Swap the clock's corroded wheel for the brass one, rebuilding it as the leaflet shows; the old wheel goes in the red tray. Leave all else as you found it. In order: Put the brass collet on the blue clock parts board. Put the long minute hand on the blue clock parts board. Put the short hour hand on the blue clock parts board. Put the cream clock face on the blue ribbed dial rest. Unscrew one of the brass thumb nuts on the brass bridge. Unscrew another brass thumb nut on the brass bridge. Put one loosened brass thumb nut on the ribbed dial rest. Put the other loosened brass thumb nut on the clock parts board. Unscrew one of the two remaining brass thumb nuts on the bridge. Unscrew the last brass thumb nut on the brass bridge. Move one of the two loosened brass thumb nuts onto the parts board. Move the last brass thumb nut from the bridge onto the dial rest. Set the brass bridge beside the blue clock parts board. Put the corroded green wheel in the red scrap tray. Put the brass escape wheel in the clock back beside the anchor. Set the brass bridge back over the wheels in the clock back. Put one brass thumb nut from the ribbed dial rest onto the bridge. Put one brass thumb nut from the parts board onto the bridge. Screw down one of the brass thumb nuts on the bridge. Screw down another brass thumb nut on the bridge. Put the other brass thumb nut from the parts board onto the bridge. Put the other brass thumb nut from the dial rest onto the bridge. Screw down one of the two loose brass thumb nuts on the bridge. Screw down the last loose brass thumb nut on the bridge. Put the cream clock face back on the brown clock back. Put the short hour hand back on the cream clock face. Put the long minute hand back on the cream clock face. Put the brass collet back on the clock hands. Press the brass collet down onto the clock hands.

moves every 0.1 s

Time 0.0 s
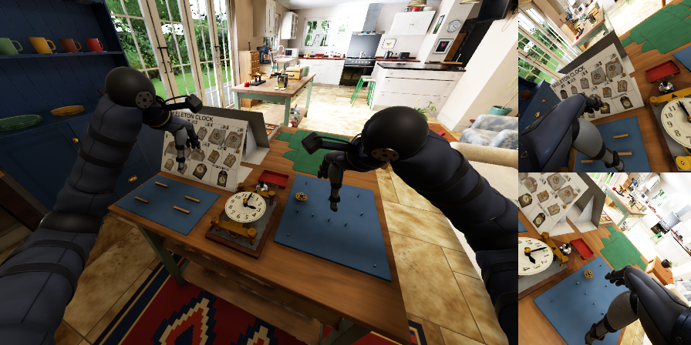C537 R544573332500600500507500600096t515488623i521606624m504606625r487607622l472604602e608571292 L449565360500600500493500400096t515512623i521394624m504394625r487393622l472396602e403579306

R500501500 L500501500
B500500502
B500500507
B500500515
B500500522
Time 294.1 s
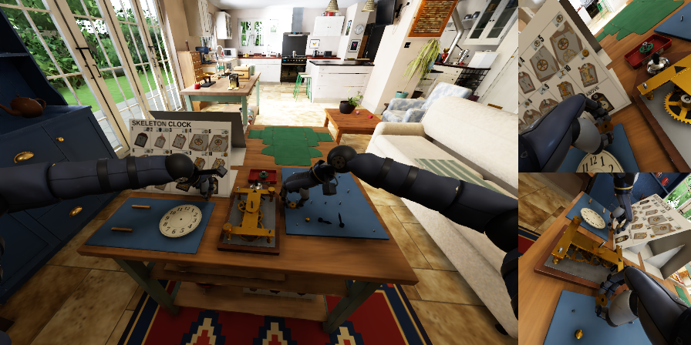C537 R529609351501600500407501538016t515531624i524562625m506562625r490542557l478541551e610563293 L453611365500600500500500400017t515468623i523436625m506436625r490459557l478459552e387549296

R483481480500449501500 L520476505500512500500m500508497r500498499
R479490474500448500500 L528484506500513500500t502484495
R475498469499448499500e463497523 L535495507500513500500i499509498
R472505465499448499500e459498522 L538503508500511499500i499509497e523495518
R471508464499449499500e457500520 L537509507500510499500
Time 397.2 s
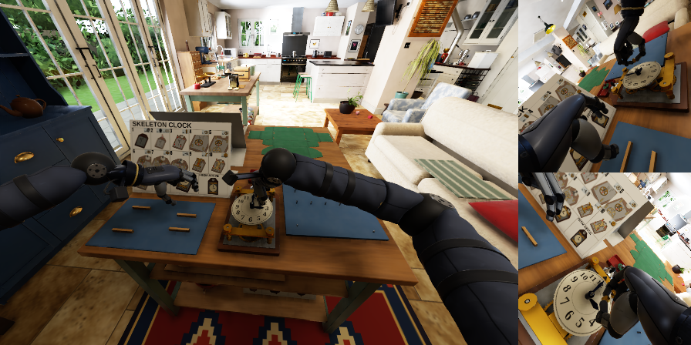C537 R498600348500600499474501597002t518534606i518557608m507544563r490542556l478541551e583572306 L440596350520597516426526438060t515491624i524416625m506416625r490460566l478461559e366561264

R481516500
R492514500
R498510500
hold
hold
hold
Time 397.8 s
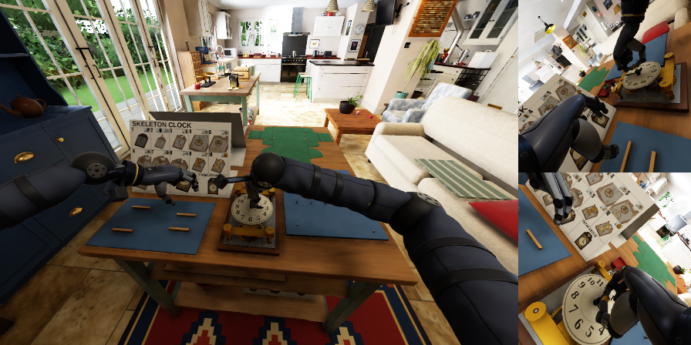C537 R495602348500600500474500597002t518534606i518557608m507545563r490543556l478541551e579573308 L440596350520597516426526438060t515491624i524416625m506416625r490460566l478461559e366561264

R500509500
R499511500
R499511500
R499510500
R500510500
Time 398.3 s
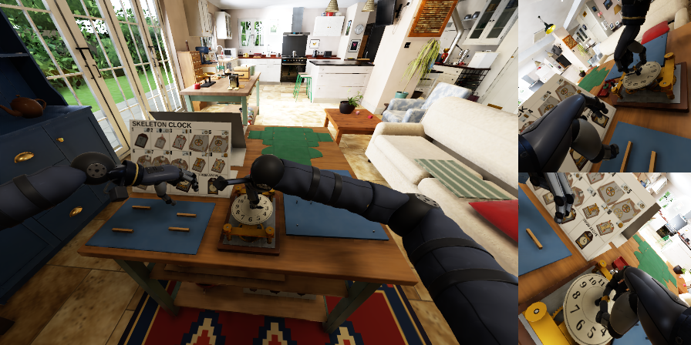C537 R494604348500600500474500597002t518534606i518557608m507545563r490543556l478541551e579574308 L440596350520597516426526438060t515491624i524416625m506416625r490460566l478461559e366561264

R500510499
hold
hold
R500507500
hold
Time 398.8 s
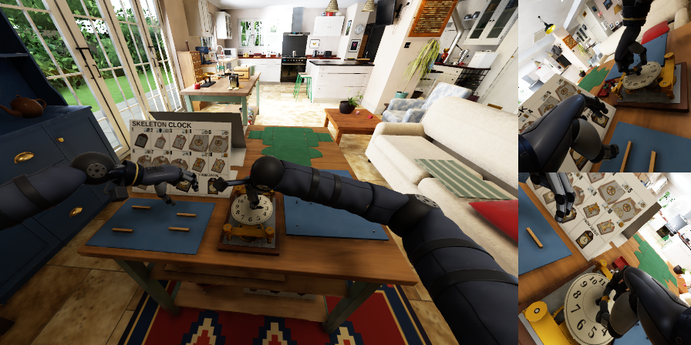C537 R494604348500600500474500597002t518534606i518557608m507545563r490543556l478541551e579574308 L440596350520597516426526438060t515491624i524416625m506416625r490460566l478461559e366561264

hold
R500508500
R500509500
R500509500t500506498i501492496
hold
hold
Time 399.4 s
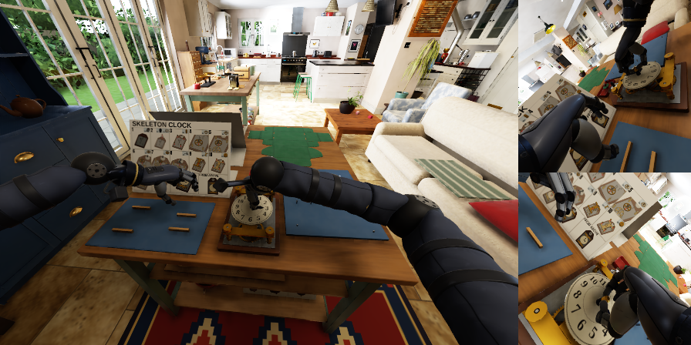C537 R494605348500600500474500597002t518534607i518557608m507545563r490543556l478541551e579574308 L440596350520597516426526438060t515491624i524416625m506416625r490460566l478461559e366561264

hold
Rt500505498i501494496
Rt500502499i500498499
Rt500499500i500501500
Rt500498500i500502500
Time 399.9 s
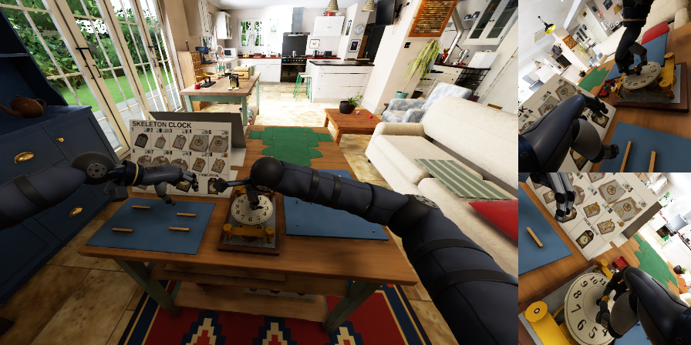C537 R494605348500600500474500597003t517533607i518557608m507545563r490543556l478541551e579574308 L440596350520597516426526438060t515491624i524416625m506416625r490460566l478461559e366561264

Rt500496501i499503500
Rt500495501i499504500
Rt500494501i499508500m500499505r500498504l500499502
Rt500497499m500499506r500499503l500498505
Rm499500506r500498506l500499504
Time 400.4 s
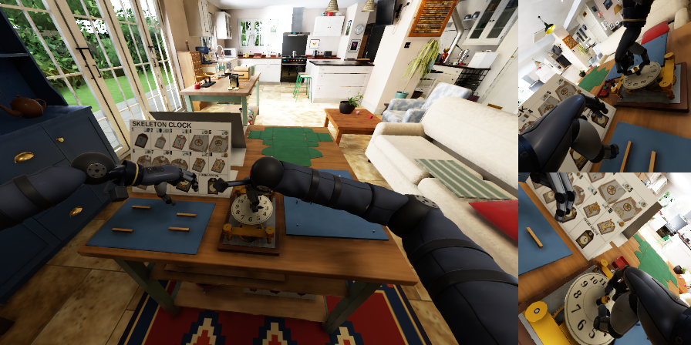C537 R494605348500600500474500597014t517526607i517566608m507544568r490542559l478540555e579574308 L440596350520597516426526438060t515491624i524416625m506416625r490460566l478461559e366561264

Rm499500506r500500504
Rm500499505r500500504l501500502
Rr500500502
Rr500500502l500500502
Rm500500501r500500502l500500502
hold
R500503500r500499501
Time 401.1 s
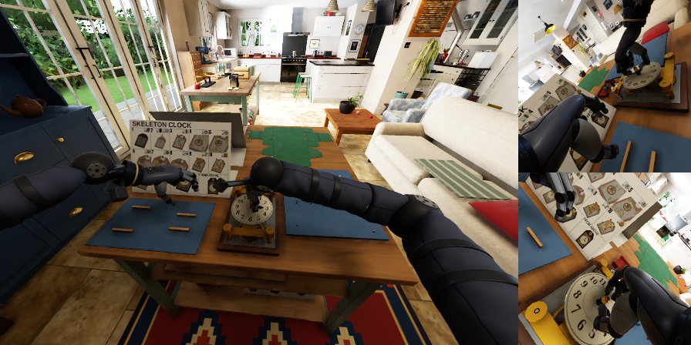C537 R494605348500600500474500597014t517526606i517567608m506543574r490541565l478540559e579574308 L440596350520597516426526438060t515491624i524416625m506416625r490460566l478461559e366561264

R500499500r500499501
R500496500l501499501
R500497501
R498501508
R497505515
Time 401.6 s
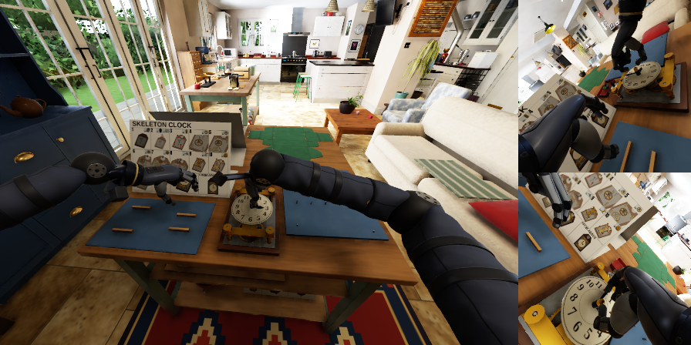C537 R494601349500600500474500597014t517526606i517567608m506543574r490540566l479539560e578572308 L440596350520597516426526438060t515491624i524416625m506416625r490460566l478461559e366561264

R497508512
R499510505
R500512501
R501513500
R500513500
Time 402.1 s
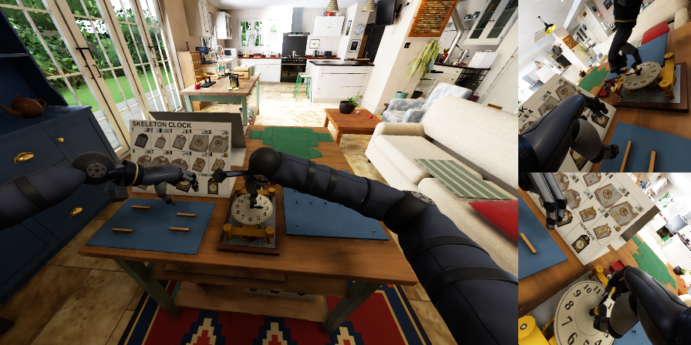C537 R493602353500600500474500597013t517527606i517567608m506543574r490540566l479539560e576573309 L440596350520597516426526438060t515491624i524416625m506416625r490460566l478461559e366561264

R500513500
hold
Rt500500501
hold
Rt500500502
Rt500495502i500504500
R501509501t497485504i498512501
R501506500t496478510i498516508
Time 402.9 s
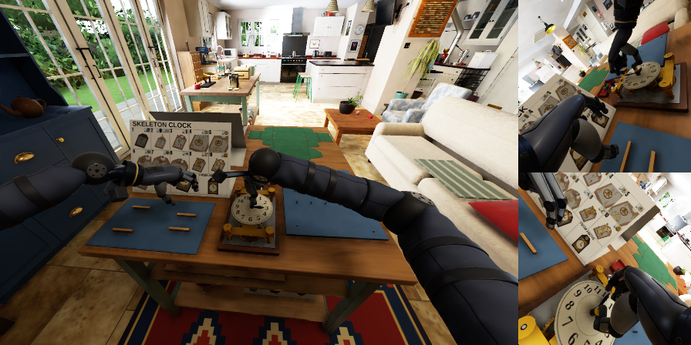C537 R493602353500600500474500597019t517524606i517572609m506543574r490540566l479539560e576573309 L440596350520597516426526438060t515491624i524416625m506416625r490460566l478461559e366561264

R501501499t495476510
R501498498t497479507
R504488498502499501500t500498501 L501507500
R510482495503498501500t502507499
R521486490504496501500t503509499e527491493 L500507500
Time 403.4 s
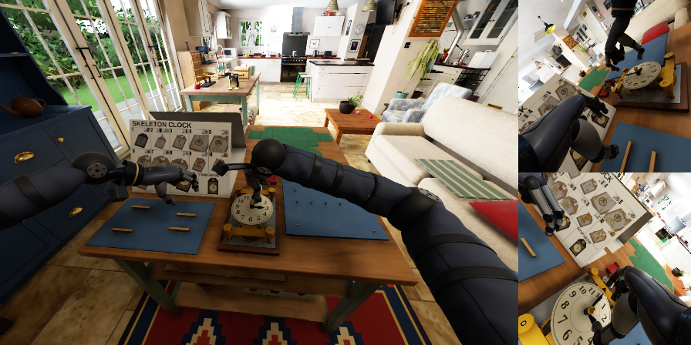C537 R495594352499600502473498596044t513505616i515584616m506543574r490540566l479539560e579569308 L441596350520597516426526438060t515491624i524416625m506416625r490460566l478461559e366561264

R532494485504495502500e539495487
R541499482504496502500
R544501480504496502500
R545501480504495501500
R545501480504495501500
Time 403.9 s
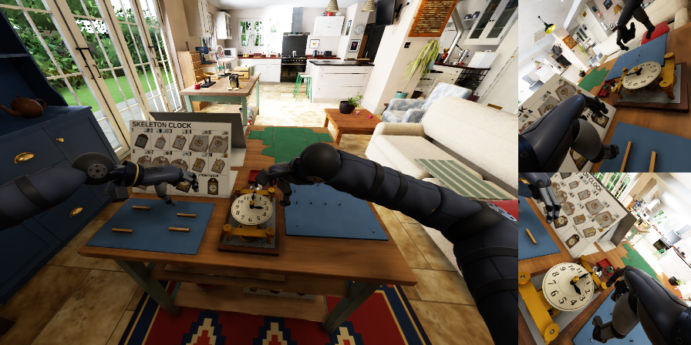C537 R515589343496599510465489593039t515510615i515584616m506543574r490540566l479539560e602570297 L440597350520597516426526438060t515491624i524416625m506416625r490460566l478461559e366561264

R544502480503496501500
R541503482503496501500
R533503485503496501500
R524504489502497501500
R513506494
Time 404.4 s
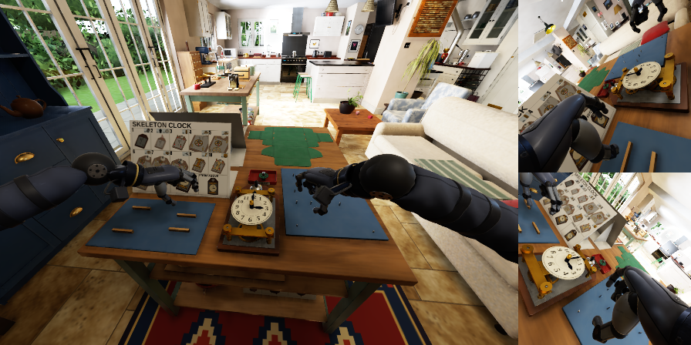C537 R534587334493598516459482589039t515510615i515584616m506543574r490540566l479539560e621570279 L440597350520597516426526438060t515491624i524416625m506416625r490460566l478461559e366561264

hold
hold
hold
hold
hold
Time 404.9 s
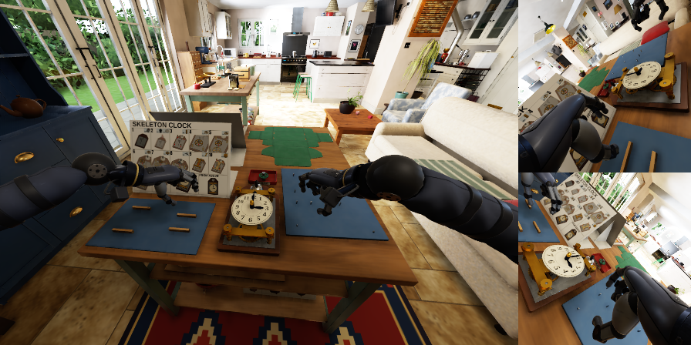C537 R536587333493598516459483589039t515510615i515584616m506543574r490540566l479539560e622570278 L440597350520597516426526438060t515491624i524416625m506416625r490460566l478461559e366561264

hold
hold
hold
hold
hold
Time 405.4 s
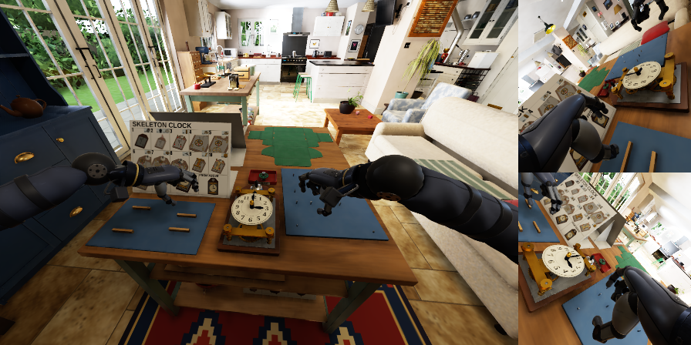C537 R536587334493598516459483589039t515510615i515584616m506543574r490540566l479539560e622570278 L440597350520597516426526438060t515491624i524416625m506416625r490460566l478461559e366561264

done
